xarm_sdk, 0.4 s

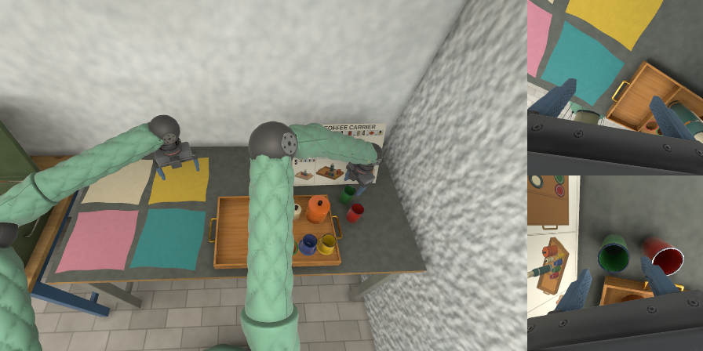R 566 -818 953, 0 0 -100, -99 -13 0, 74. L 737 -146 1126, 0 0 -100, 0 -100 0, 110. Base. Camera 120 -213 1902, 53 -22 -82, -34 -94 3
right.set_servo_cartesian([565.6, -817.7, 952.9, 179.9, -0.1, -82.8])
right.set_gripper_position(573)
left.set_servo_cartesian([737.4, -145.5, 1126.3, -179.9, 0.1, 0.0])
left.set_gripper_position(850)
base.move(0.0, 0.0, 0.0)

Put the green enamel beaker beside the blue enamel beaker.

right.set_servo_cartesian([566.4, -817.7, 947.9, 180.0, -0.1, -82.8])
left.set_servo_cartesian([737.3, -145.3, 1126.5, -179.9, 0.1, 0.0])
base.move(0.0, 0.1, 0.0)
